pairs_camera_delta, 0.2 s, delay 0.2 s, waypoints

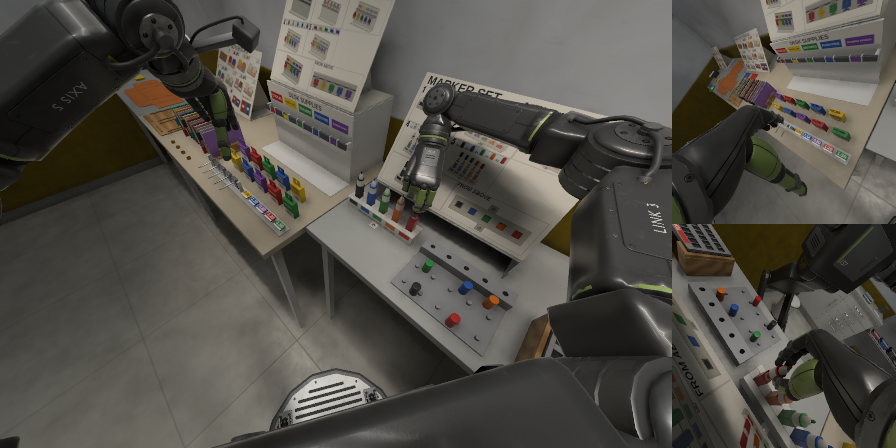R 210 -51 560, 0 66 75, -32 71 -62, 13, tips 15 32 124, 24 60 125, 6 58 125, -10 42 56, -22 41 51. L -211 -170 444, 0 66 75, 22 74 -64, 96, tips 15 12 123, 21 -106 124, 4 -106 125, -13 -107 122, -28 -104 102. Base. Camera 524, 0 -66 -76

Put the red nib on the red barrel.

R: position x=+0 y=+2 z=+3 rotation rx=-0.8 ry=-1.5 rz=+1.4 grip=-13 thumb thumb_x=+1 thumb_y=+14 thumb_z=-4 index index_x=-1 index_y=-7 index_z=-2 middle middle_x=+0 middle_y=-6 middle_z=-3 ring ring_x=+0 ring_y=+0 ring_z=+0 little little_x=+1 little_y=+0 little_z=+1 | L: position x=+0 y=+0 z=+0 rotation rx=+0.0 ry=+0.0 rz=+0.0 | base forward=+0 left=+0 turn_left=+0.0
